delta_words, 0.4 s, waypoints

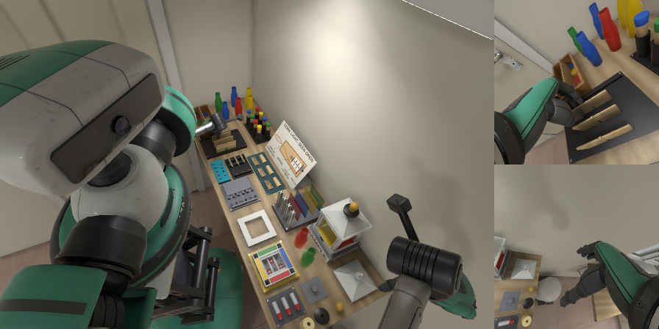R 326 509 105, 0 100 0, 100 0 -3, 96, tips 15 -12 123, 21 106 124, 4 106 125, -13 107 122, -28 104 102. L -142 835 849, -3 100 7, 39 8 -92, 8, tips 15 -35 124, 23 -58 126, 6 -58 126, -10 -40 66, -22 -40 59. Base. Camera 894, 1 78 62, 100 -1 0

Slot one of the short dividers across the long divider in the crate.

R right 0 L right 0 tipaway 0 close 8t500497500i500505499m500504500r500500500l501500499 B500500500
